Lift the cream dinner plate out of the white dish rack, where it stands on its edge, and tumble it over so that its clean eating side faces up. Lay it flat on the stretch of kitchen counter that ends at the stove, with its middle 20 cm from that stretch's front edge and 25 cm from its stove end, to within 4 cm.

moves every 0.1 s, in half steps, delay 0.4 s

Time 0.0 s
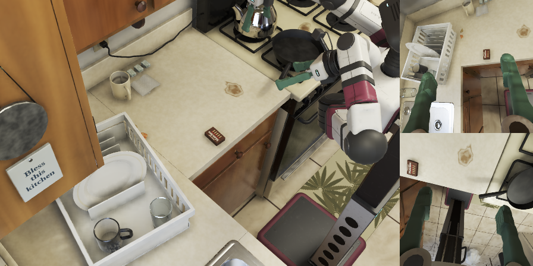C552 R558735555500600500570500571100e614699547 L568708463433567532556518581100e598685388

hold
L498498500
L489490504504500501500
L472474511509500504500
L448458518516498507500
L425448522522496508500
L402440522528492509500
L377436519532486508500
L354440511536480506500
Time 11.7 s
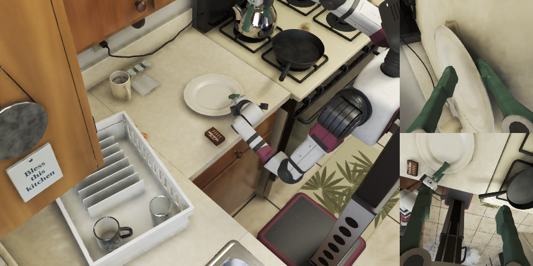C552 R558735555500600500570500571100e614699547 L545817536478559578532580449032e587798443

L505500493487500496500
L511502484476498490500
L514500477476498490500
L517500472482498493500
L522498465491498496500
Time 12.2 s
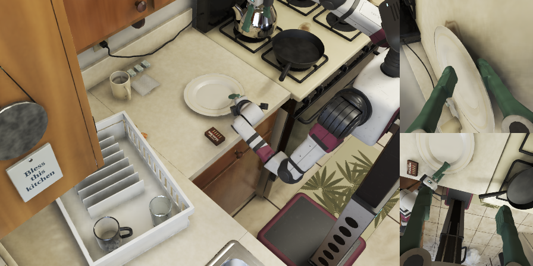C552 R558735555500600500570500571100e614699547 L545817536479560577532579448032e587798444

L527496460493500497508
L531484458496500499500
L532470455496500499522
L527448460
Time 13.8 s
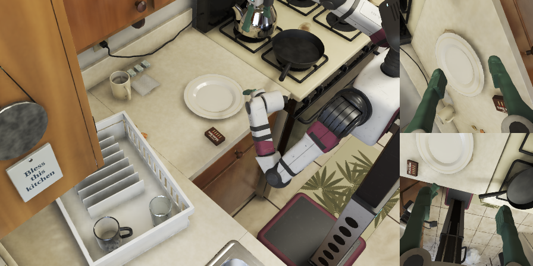C552 R558735555500600500570500571100e614699547 L558796517482575564539565435068e575793436

hold
hold
hold
hold
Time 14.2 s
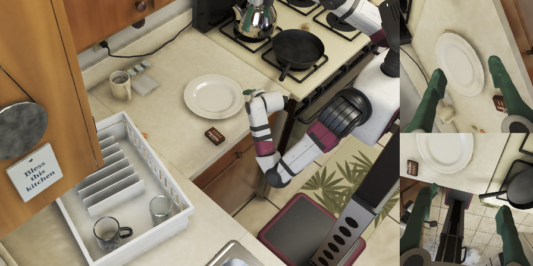C552 R558735555500600500570500571100e614699547 L558796517482575564539565435068e575793436

hold
hold
hold
hold
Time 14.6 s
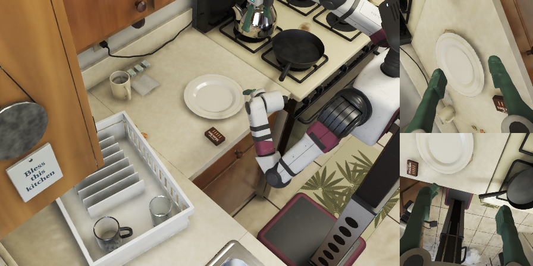C552 R558735555500600500570500571100e614699547 L558796517482575564539565435068e575793436

done
